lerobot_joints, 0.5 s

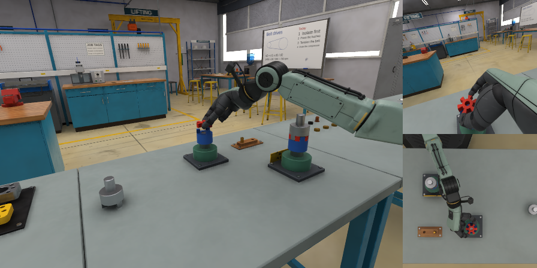R joints -42 20 92 -9 -57 69, 605 493 143, 12 70 -71, 98 -17 0, 31, tips 20 21 149, 20 89 150, 8 54 75, -14 51 67. Torso joints 700. Camera -106 624 336, 94 -15 -31, -17 -99 -4
{"j1.pos": -42.4, "j2.pos": 20.0, "j3.pos": 91.8, "j4.pos": -9.1, "j5.pos": -56.9, "j6.pos": 69.3, "grip.pos": 27, "thumb_x.pos": 19.9, "thumb_y.pos": 21.2, "thumb_z.pos": 148.6, "index_x.pos": 19.8, "index_y.pos": 89.3, "index_z.pos": 149.8, "middle_x.pos": 8.0, "middle_y.pos": 53.7, "middle_z.pos": 75.4, "ring_x.pos": -13.5, "ring_y.pos": 51.2, "ring_z.pos": 67.0, "t1.pos": 699.6}

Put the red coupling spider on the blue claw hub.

{"j1.pos": -42.8, "j2.pos": 19.6, "j3.pos": 91.9, "j4.pos": -9.6, "j5.pos": -56.6, "j6.pos": 69.9, "grip.pos": 14, "thumb_x.pos": 21.0, "thumb_y.pos": 39.0, "thumb_z.pos": 145.6, "index_x.pos": 22.0, "index_y.pos": 71.7, "index_z.pos": 146.7, "middle_x.pos": 8.0, "middle_y.pos": 53.7, "middle_z.pos": 75.2, "ring_x.pos": -13.5, "ring_y.pos": 51.2, "ring_z.pos": 66.9, "t1.pos": 699.6}
